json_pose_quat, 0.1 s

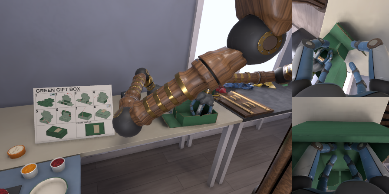R 554 -50 25, 2 19 -98, -63 77 14, 39, tips 0 -29 178, 30 -1 179, 0 30 179, -30 0 179. L 585 196 117, -7 -60 -79, 10 79 -61, 98, tips 0 58 178, 59 0 179, 0 -60 179, -59 0 179. Base. Camera -239 662 632, 84 -32 -44, -34 -94 4
{"right": {"position": [0.554, -0.050, 0.025], "rotation": [0.043, -0.330, 0.939, 0.087], "gripper": 0.039, "thumb": [0.000, -0.029, 0.178], "index": [0.030, -0.001, 0.179], "middle": [0.000, 0.030, 0.179], "ring": [-0.030, 0.000, 0.179]}, "left": {"position": [0.585, 0.196, 0.117], "rotation": [0.018, -0.057, -0.945, 0.320], "gripper": 0.098, "thumb": [0.000, 0.058, 0.178], "index": [0.059, 0.000, 0.179], "middle": [0.000, -0.060, 0.179], "ring": [-0.059, 0.000, 0.179]}, "base": [0.000, 0.000, 0.000]}

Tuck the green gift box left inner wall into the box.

{"right": {"position": [0.553, -0.051, 0.010], "rotation": [0.045, -0.331, 0.938, 0.094], "gripper": 0.051, "thumb": [0.000, -0.041, 0.183], "index": [0.063, -0.004, 0.187]}, "left": {"position": [0.584, 0.183, 0.116], "rotation": [0.020, -0.056, -0.940, 0.337], "gripper": 0.094, "thumb": [0.000, 0.053, 0.178], "index": [0.060, 0.000, 0.179], "ring": [-0.060, 0.000, 0.179]}}
